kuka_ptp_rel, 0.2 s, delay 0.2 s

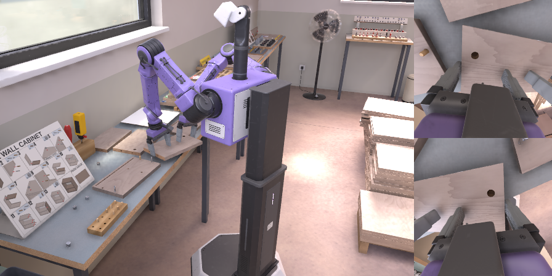R joints 113 15 51 115 -68 -49 103, 380 3 844, 1 18 -98, -2 -98 -18, 94. L joints 141 12 10 127 -16 -19 24, 383 178 847, -1 -18 -98, -2 -98 18, 94. Torso joints 740. Base. Camera -860 1262 1663, 59 -69 -42, -75 -66 1

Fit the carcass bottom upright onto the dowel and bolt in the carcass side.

R: PTP_REL {A1 2.60, A2 -2.64, A3 -0.91, A4 3.10, A5 -4.14, A6 2.07, A7 12.60}
R: GRIP(93.5)
L: PTP_REL {A1 -0.93, A2 0.80, A3 1.32, A4 -1.32, A5 -1.18, A6 -3.16, A7 -3.16}
